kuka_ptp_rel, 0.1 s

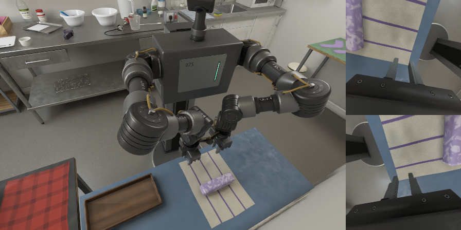R joints 101 12 -120 131 -62 -9 108, 360 -122 56, 0 1 -100, 99 10 0, 28. L joints 96 -1 -111 124 -69 -6 128, 343 35 57, 0 0 -100, -100 -10 0, 28. Torso joints 731. Base. Camera 704 -333 772, -65 24 -73, 31 95 3

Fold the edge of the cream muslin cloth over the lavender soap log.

R: PTP_REL {A1 -1.46, A2 -0.08, A3 -0.67, A4 -0.52, A5 0.07, A6 -1.49, A7 -0.50}
L: PTP_REL {A1 -1.39, A2 -0.36, A3 -0.87, A4 -0.85, A5 0.15, A6 -1.34, A7 -0.51}
